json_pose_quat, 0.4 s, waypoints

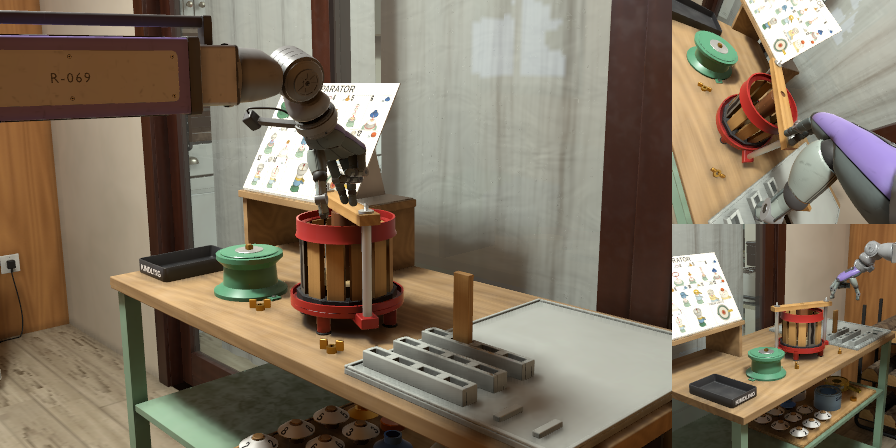R 667 16 251, 8 -13 -99, 84 55 0, 92, tips 15 -8 122, 23 102 119, 6 96 124, -9 31 78, -18 32 70. Base. Camera -13 -948 456, 56 80 -20, 82 -58 -2
{"arm": {"position": [0.667, 0.016, 0.251], "rotation": [0.067, 0.473, 0.878, -0.037], "gripper": 0.092, "thumb": [0.015, -0.008, 0.122], "index": [0.023, 0.102, 0.119], "middle": [0.006, 0.096, 0.124], "ring": [-0.009, 0.031, 0.078], "little": [-0.018, 0.032, 0.070]}, "base": [0.000, 0.000, 0.000]}

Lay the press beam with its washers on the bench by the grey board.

{"arm": {"position": [0.672, 0.022, 0.257], "rotation": [0.064, 0.491, 0.868, -0.037], "gripper": 0.091, "thumb": [0.015, -0.005, 0.122], "index": [0.024, 0.100, 0.120], "middle": [0.007, 0.097, 0.123], "little": [-0.018, 0.033, 0.070]}}
